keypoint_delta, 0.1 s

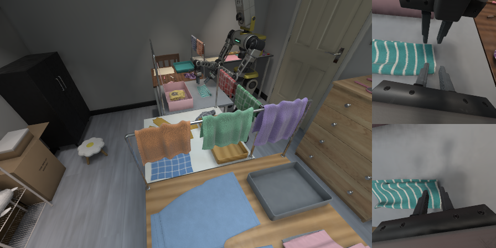R 86 746 1614, 3 99 -10, -33 10 94, 28. L 168 754 1637, -70 71 -10, -7 7 100, 26. Base. Camera 1583, -4 64 77, 100 6 0

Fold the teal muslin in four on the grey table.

R500503500 L499503499 B500500500
